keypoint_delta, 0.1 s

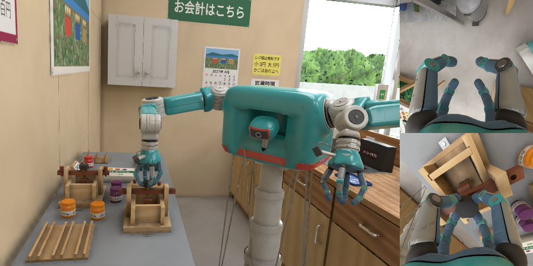R -160 409 1140, 0 100 -1, -42 1 91, 29, tips 0 -20 123, 21 0 123, 0 22 123, -20 0 122. L 384 303 815, -15 91 -39, -83 9 54, 44, tips 0 29 123, 29 0 123, 0 -29 123, -29 0 123. Base. Camera 1332, 1 19 98, 100 -6 0

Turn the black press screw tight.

R499499500494501515506501487t500511495i485500492m501485493r515500493 L500500500496501502504500497i500500500m500500500r500500500 B500500500
